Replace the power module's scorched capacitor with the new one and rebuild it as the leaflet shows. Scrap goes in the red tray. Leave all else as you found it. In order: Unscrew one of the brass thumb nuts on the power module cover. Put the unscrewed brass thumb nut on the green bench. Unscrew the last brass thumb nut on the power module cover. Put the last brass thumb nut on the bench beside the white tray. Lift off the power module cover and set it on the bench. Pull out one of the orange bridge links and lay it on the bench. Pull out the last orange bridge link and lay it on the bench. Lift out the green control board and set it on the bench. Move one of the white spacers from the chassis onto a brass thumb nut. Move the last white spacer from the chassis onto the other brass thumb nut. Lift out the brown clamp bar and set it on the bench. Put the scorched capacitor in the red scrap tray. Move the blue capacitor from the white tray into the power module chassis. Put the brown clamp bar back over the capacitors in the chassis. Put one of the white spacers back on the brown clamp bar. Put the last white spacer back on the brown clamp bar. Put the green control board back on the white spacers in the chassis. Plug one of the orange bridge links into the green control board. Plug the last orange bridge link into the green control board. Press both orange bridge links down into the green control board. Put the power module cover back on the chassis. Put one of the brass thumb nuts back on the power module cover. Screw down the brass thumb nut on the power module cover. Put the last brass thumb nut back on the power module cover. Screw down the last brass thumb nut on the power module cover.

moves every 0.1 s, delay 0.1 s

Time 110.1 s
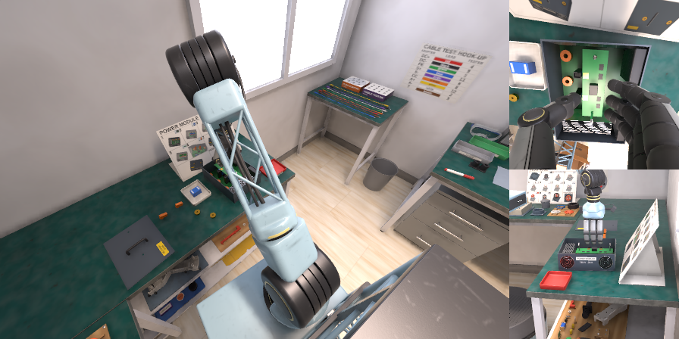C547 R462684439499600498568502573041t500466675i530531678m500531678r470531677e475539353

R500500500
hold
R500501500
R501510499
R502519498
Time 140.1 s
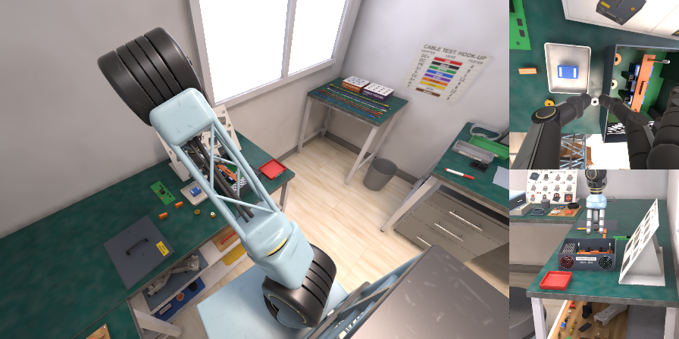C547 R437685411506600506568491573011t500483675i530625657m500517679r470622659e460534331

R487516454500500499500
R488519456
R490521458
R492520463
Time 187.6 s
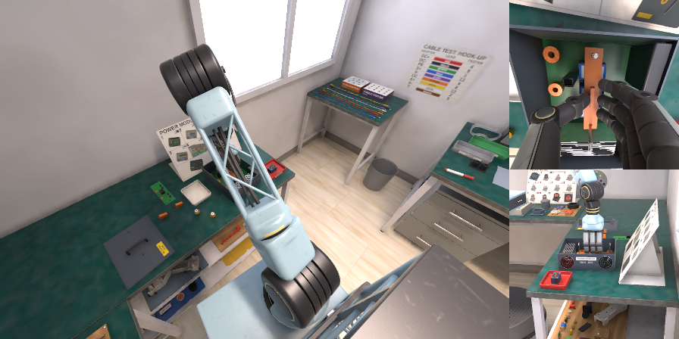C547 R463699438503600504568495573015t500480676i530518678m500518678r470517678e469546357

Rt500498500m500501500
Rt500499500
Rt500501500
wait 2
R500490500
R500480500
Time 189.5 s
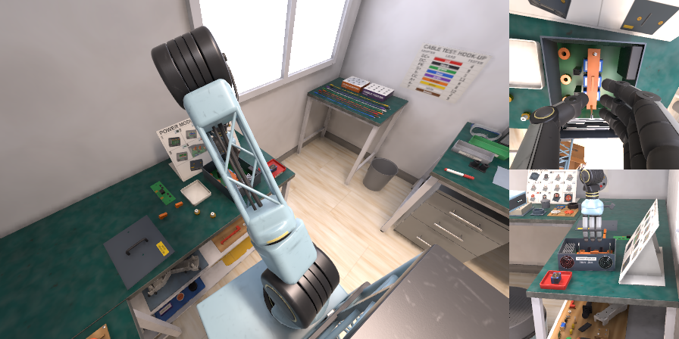C547 R462682437504600504568494573037t500470680i530536683m500530682r470534683e472537348

Rt500442498i500583478m500559496r500586478
Rt500455492i500549481m500542493r500559475
Rr500529482
Rt500487495i500514489r500513490
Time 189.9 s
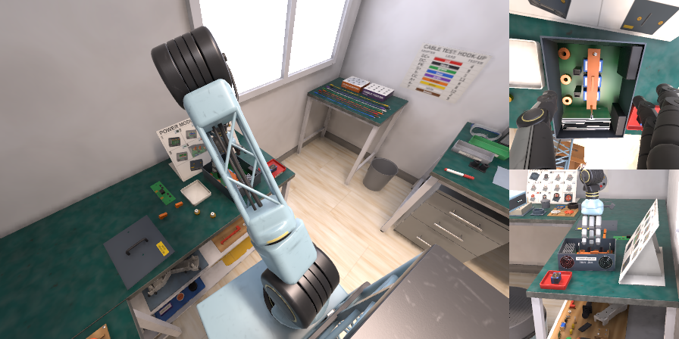C547 R462682437504600504568494573152t500413678i530614666m500588679r470618662e472537348

Rt500495498
R500500499t500499499m500499500
R498500495t500504500m500495500
R495499491t500507500m500492500
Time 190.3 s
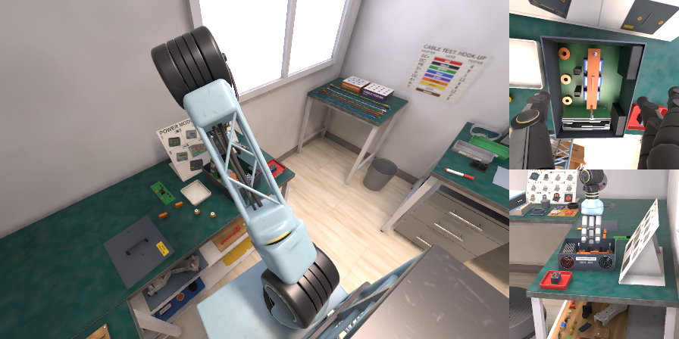C547 R462682436504600504568494573152t500410676i530624657m500588679r470625657e471537347

R492498486t500510500m500490500
R490497482t500510499m500490499
R487497477t500509499m500490499
R486498474t500507499m500490499
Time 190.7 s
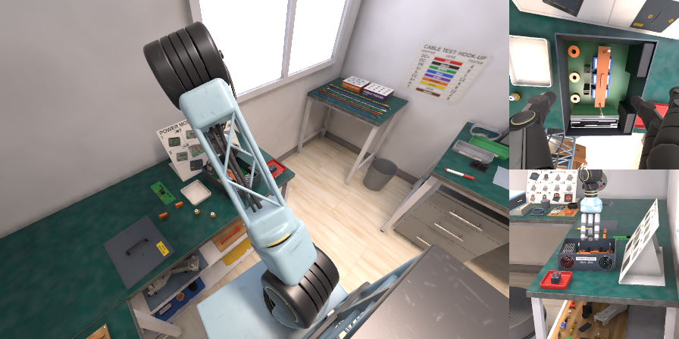C547 R458681429504600505568494573130t500422676i530624657m500575678r470625657e470534342

R484499472500500499500t500506500m500490500
R484500472t500506500m500489500
R483502469t500507500m500488500
R483502468500500500500t500508500m500488500
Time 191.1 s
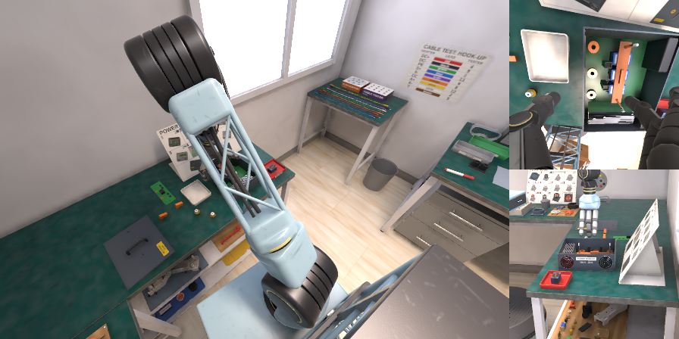C547 R451681417504600505568493573109t500429676i530624657m500562678r470625657e468530333

R483503469t500508499m500489500
R483506469t500509500m500489501
R483508470t500509500m500488500
R483508470t500509500m500488500
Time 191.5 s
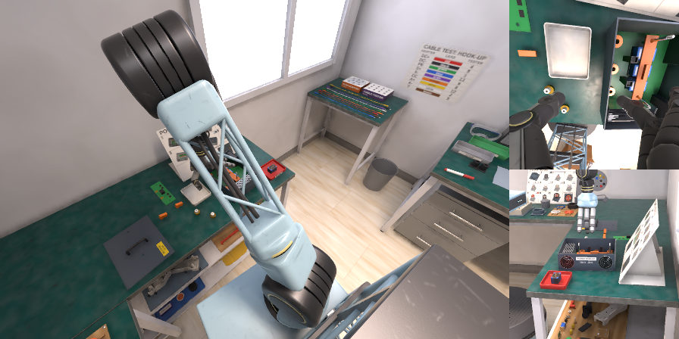C547 R444683403504600505568493573087t500438676i530624657m500548678r470625657e465528326

R484508470t500509500m500488500
R484509472500500500500t500510500m500488500
R485511472t500509500m500488500
R486511473500500499500t500510500m500488500
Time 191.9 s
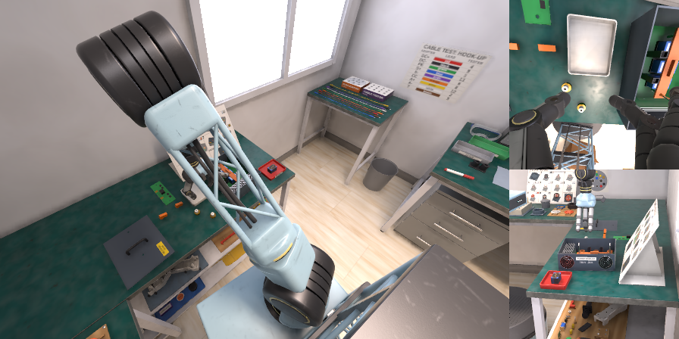C547 R437687391504600505568493573062t500448676i530624657m500534678r470625657e462528320

R488511476t500511500m500495500
R488510480t500512500m500496500
R490510484t500512500m500498500
R492510486t500512500
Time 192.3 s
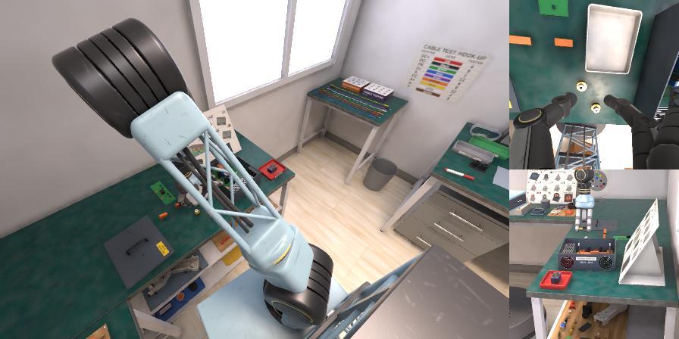C547 R432692382505600506568492573043t500460676i530624657m500527678r470625657e457530316

R493508488t500512500
R494506491t500505499i500498502m500491498r500499501
R497503495t500501500i500501500m500499500r500499500
Rt500502500m500501500
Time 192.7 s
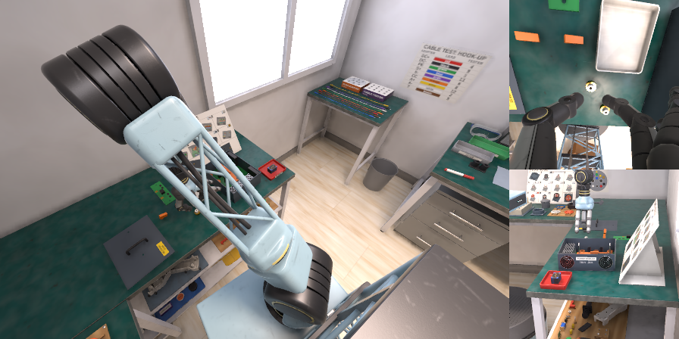C547 R430695378506600505568492573029t500469676i530624657m500522677r470624658e455531315

R500499500t500503500r500501499
Rr500503497
Rr500503497
Ri500502498r500505496
R499505501500500501500
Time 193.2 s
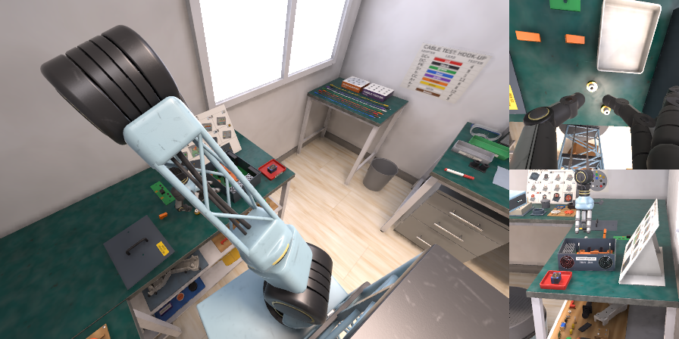C547 R430695378505600505568493573030t500472676i530623658m500525678r470620661e455531315

R498515501499500502500r500505496
R498522501r500504497
R500523501r500502498
R501519500
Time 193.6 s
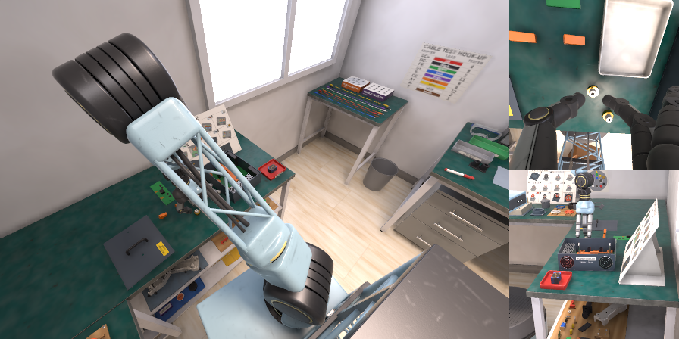C547 R429702378504600504568494573030t500472676i530623659m500525678r470625657e453535320

R501515499
R500509499
R500504499
hold
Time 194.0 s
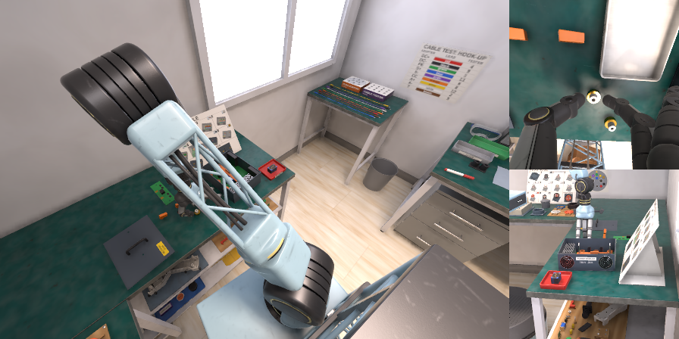C547 R429707378504600504569494573030t500472676i530623659m500525678r470623659e451537323

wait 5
Rt500504501m500497501
hold
Rt500505501
Rt500506500m500497501
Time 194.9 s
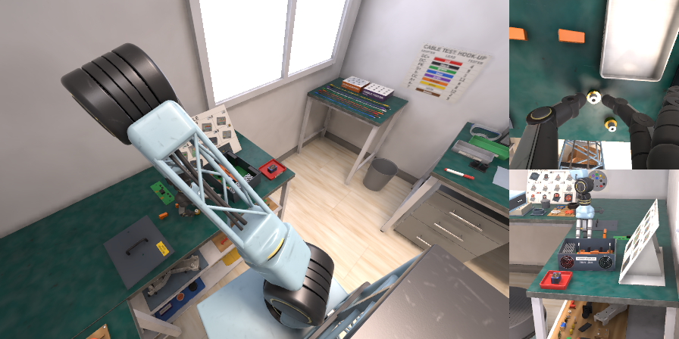C547 R429707378504600504568494573024t500475677i530623659m500523679r470623659e451537323

Rt500507500m500497501
Rt500507499m500496500
Rm500495499
Rm500495499
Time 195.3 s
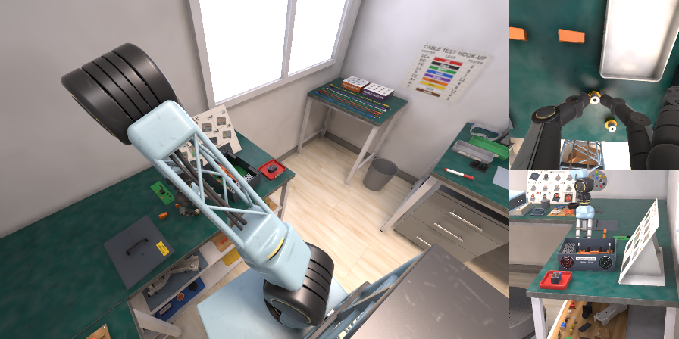C547 R429707378504600504568494573014t500482676i530623659m500519679r470623659e451537323

Rm500495499
Rt500503499m500495499
Rm500495499
Rt500504499m500495499
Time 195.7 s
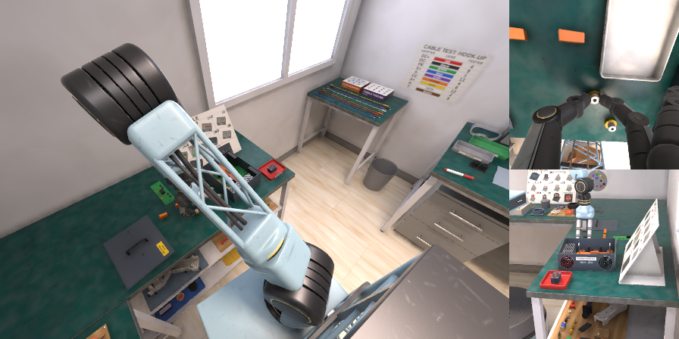C547 R429707378504600504568494573012t500482676i530623659m500518679r470623659e451537323

R500498500t500505499m500494499
R500492500t500506499m500493498
R501484501
R503473506
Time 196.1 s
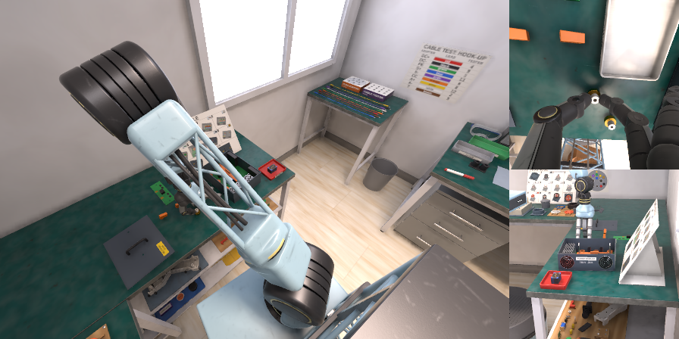C547 R429704378504600504568494573011t500484676i530623659m500518680r470623659e452535321

R505466514
R506466526
R509470536
R511476543500500499500
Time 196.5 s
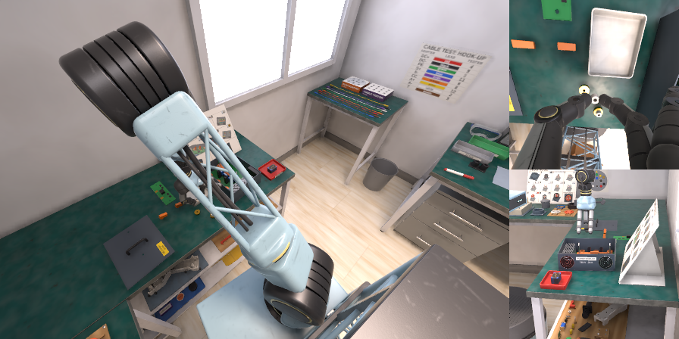C547 R432690388503600505568494573011t500484677i530623659m500518680r470623659e459530320

R514482546
R513488547
R512491548
R511494549501500500500
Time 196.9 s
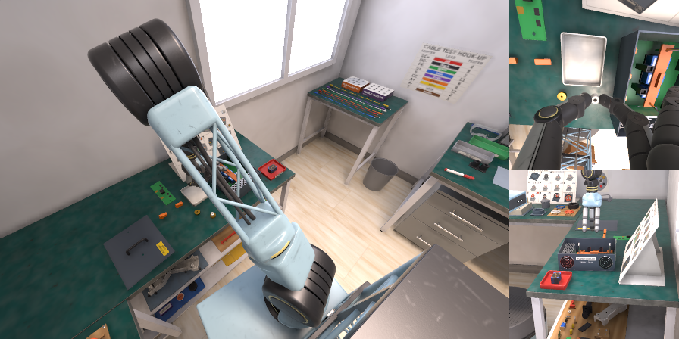C547 R437683408504600504568494573011t500484677i530623659m500518680r470623659e462532329

R511496549
R513497550
R515497551501500500500
R515499550
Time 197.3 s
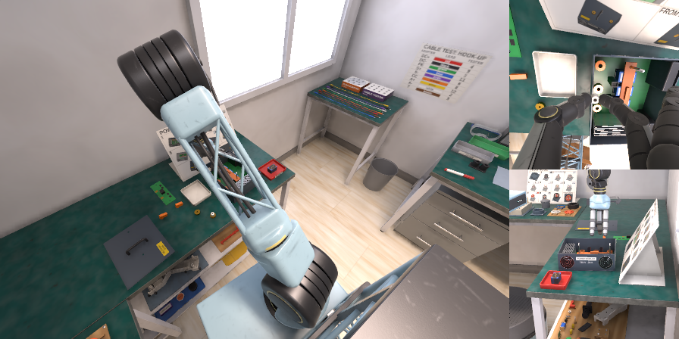C547 R442682430505600505568493573011t500484677i530623659m500518680r470623659e463538341

R513501547501500499500
R511501540
R509501532
R506503521
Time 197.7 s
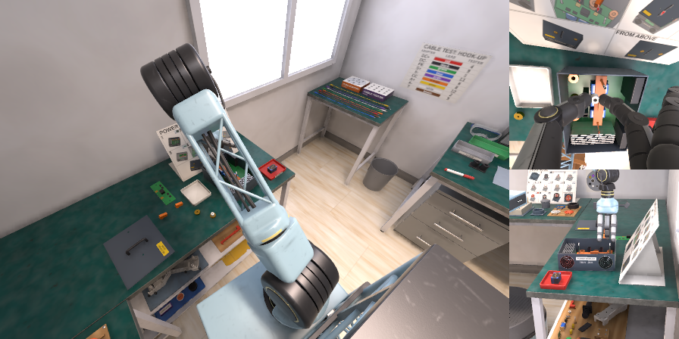C547 R447682447506600505568493573011t500484677i530623659m500518680r470623659e463546352

R503507512
hold
R500501501
R501499500501500500500
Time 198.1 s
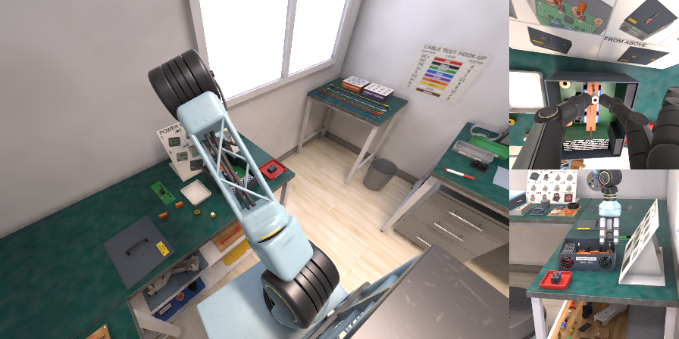C547 R448684450505600505568492573011t500484677i530623659m500518680r470623659e463548354

hold
hold
R500502499
R499504499500500499500
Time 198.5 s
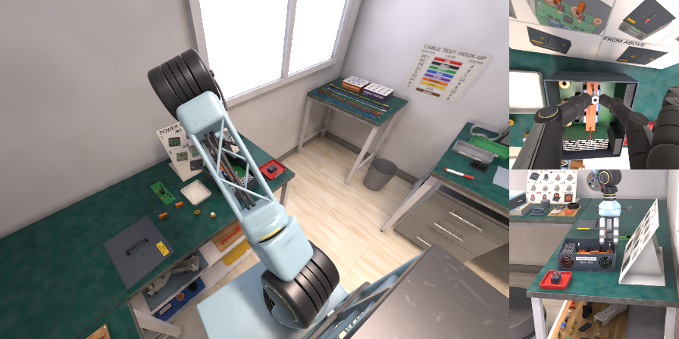C547 R448684450505600506568492573011t500484677i530623659m500518680r470623659e463548354

R499504500
R499503501
R500502500
R500502498
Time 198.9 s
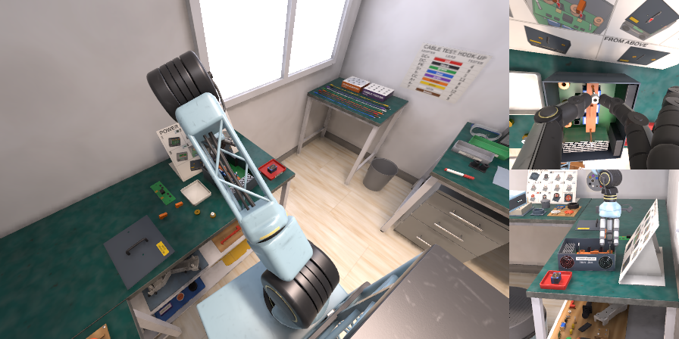C547 R447686450506600506568491573011t500484677i530623659m500518680r470623659e462549355

hold
R501501500
R501502501t500499499
R501502502
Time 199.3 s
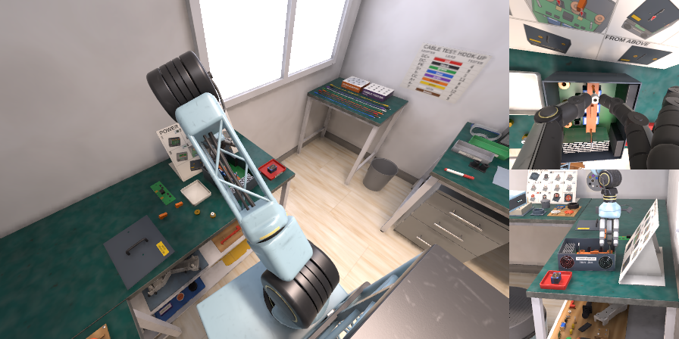C547 R448686450506600506568491573011t500484677i530623659m500518680r470623659e462549355

R499501501t500498498
R499501500t500500498m500493498
Rt500503498m500493498
R500501499t500506498
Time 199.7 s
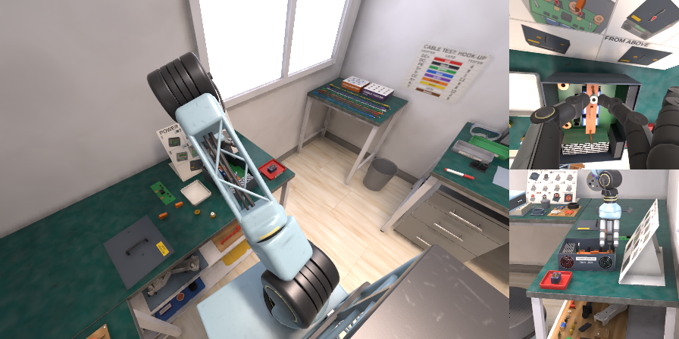C547 R448687451506600506568491573011t500481675i530623659m500515679r470623659e462549355

hold
R500500499
Rt500502501m500495498
Rt500503502m500493498
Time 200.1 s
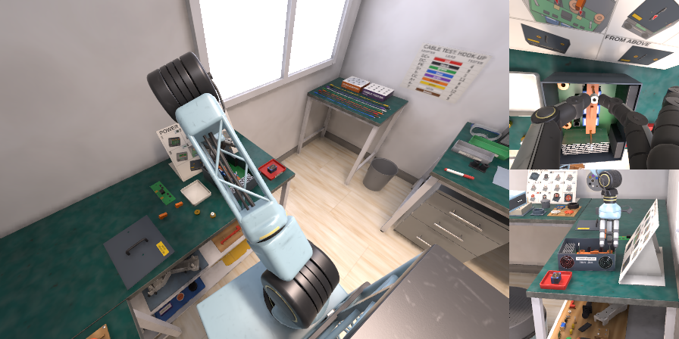C547 R448687450506600506568491573011t500482675i530623659m500516680r470623659e462549355

R500501500t500504501
R500506500
R500511500t500506499
R501514501t500506497
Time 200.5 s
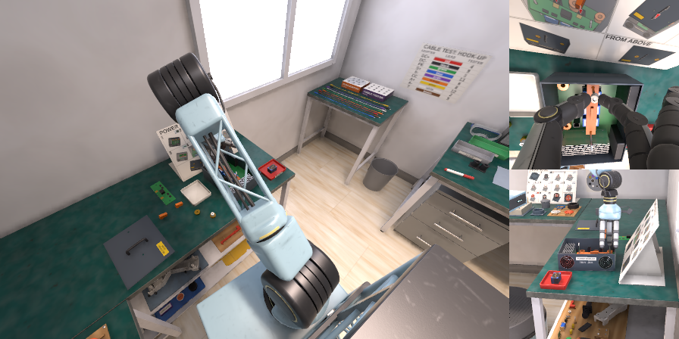C547 R448689450506600506568491573011t500483677i530623659m500517680r470623659e462550355

R502514501
R501515501
R500515500
R500514500t500500499m500494498
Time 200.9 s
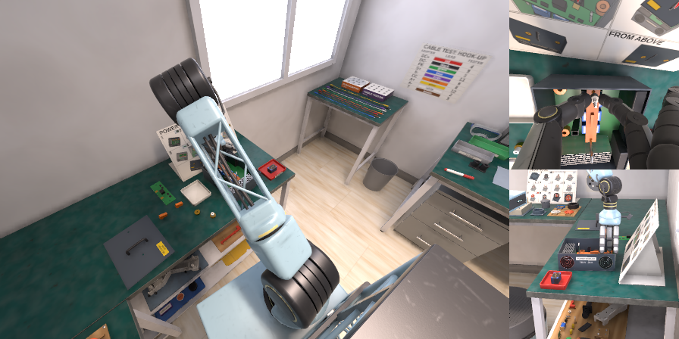C547 R448696450506600506568491573010t500484676i530623659m500517680r470623659e461554358

R500511500t500499499m500493498
R500507499
Rt500502498
Rt500504498m500493497
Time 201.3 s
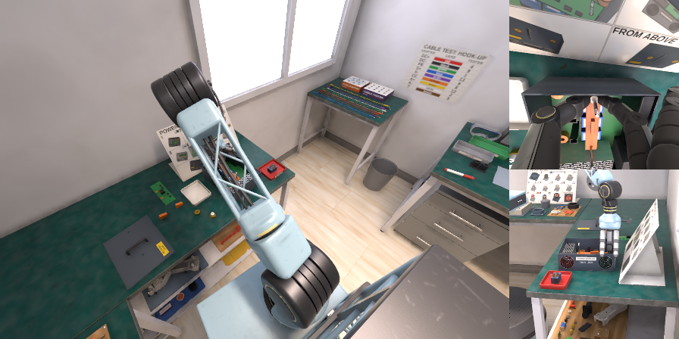C547 R448699450506600506568491573011t500481676i530623659m500516680r470623659e460555359

Rt500505499
Rt500501501i500502498m500498499r500502498
Ri500501499m500499500r500501499
Rt500499500i500501500m500500501r500501500
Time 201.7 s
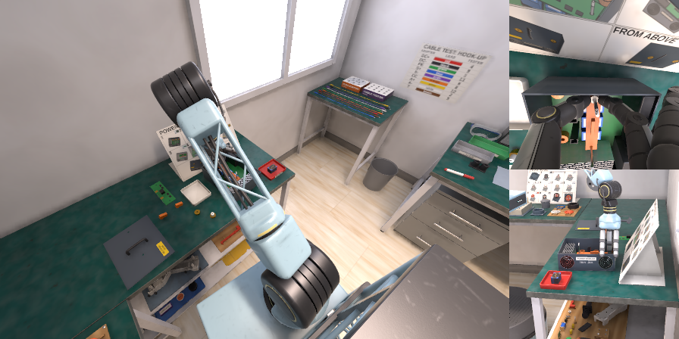C547 R448699450506600506568491573012t500482676i530622659m500517680r470622659e460555359

Rt500499499m500500499
Rt500498499i500501499m500500499r500501499
Rm500501499r500501500
Rt500496500i500499501m500503500r500499501
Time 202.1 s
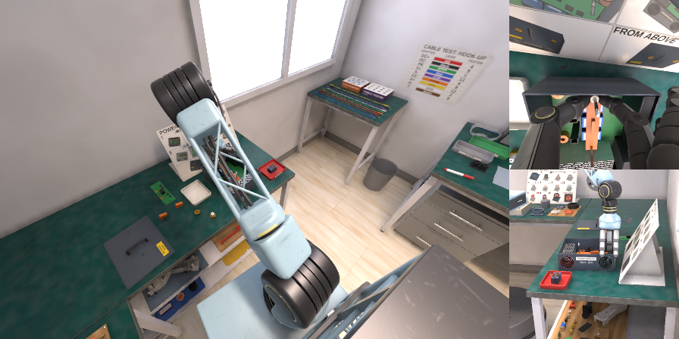C547 R448699450506600506568491573015t500480675i530623658m500518680r470624658e460555359

Rt500493500i500501500m500507499r500500501
Rt500490500m500509499r500501499
Rm500506499
Rt500496500
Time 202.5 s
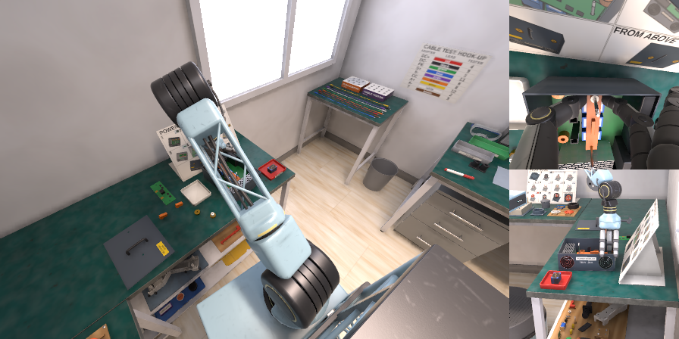C547 R448699450506600506568491573031t500472676i530623658m500526679r470623658e460555359

R500497501t500500501i500501499m500500499
R500489500t500501500r500501499
R500479500i500502498
R501467500
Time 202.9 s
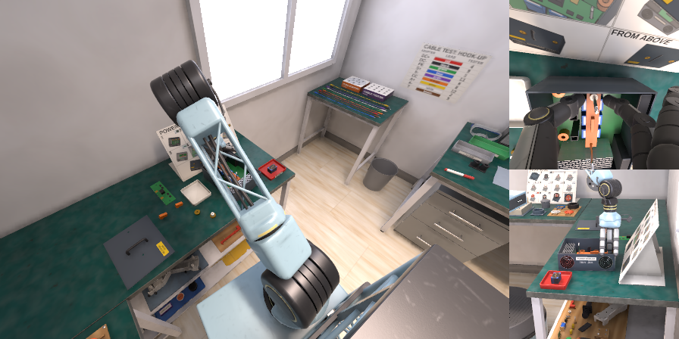C547 R448695450506600506568491573031t500472676i530623659m500526678r470624657e461553358

R502462496500502500500
R501472478500507500500
R499486459500511500500
R498495450500514500500i500503497
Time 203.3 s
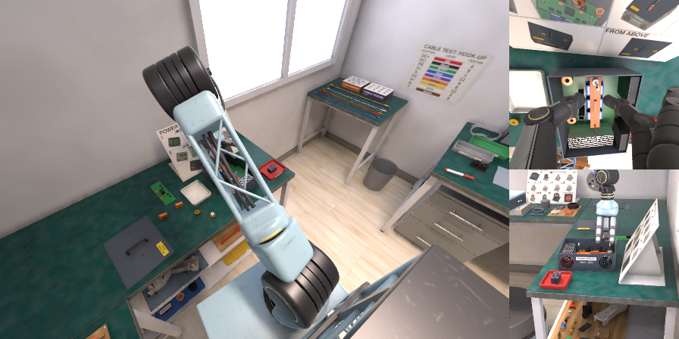C547 R448683442506600506575491566031t500472676i530623659m500526678r470625657e462543348

R500498449499515499500
R501500448499515499500
R501502446499515500500
R500504446499515500500
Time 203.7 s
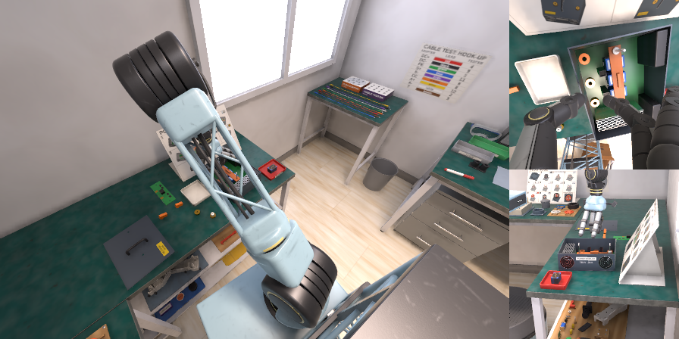C547 R448683422507600505586491550031t500472676i530622659m500526678r470625657e461537337

R499507447499515500500
R500509448499515500500
R502509450500515500500
R502511451500514499500
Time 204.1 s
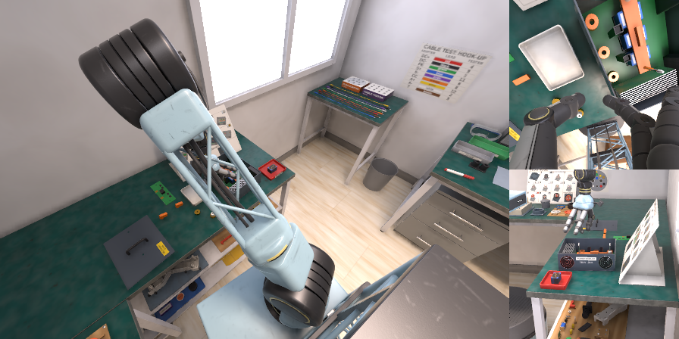C547 R449686397507600503596492527031t500472676i530622659m500526678r470625657e460530321

R501513453499514499500
R500515458499512500500
R500514465500510500500
R500511473500508500500
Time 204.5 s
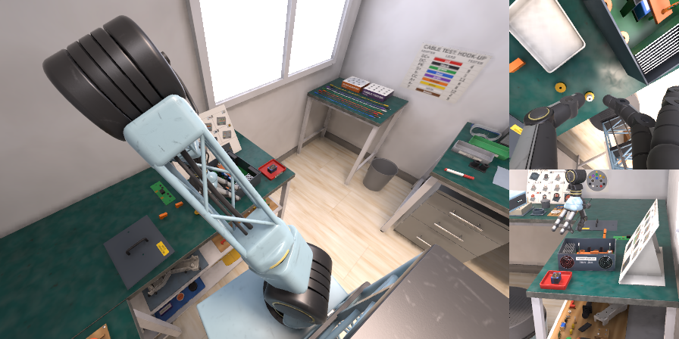C547 R449692379508600502599492509031t500472676i530622659m500526678r470625657e457529312

R501508480499506500500
R501504490499503500500
hold
R500500500
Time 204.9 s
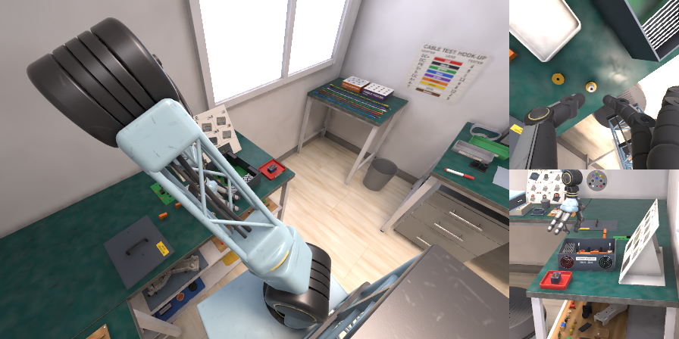C547 R449694374508600501600492503031t500472676i530622659m500526678r470625657e456529311

hold
R500502500
R499511500500500502500
R499520500500500503500
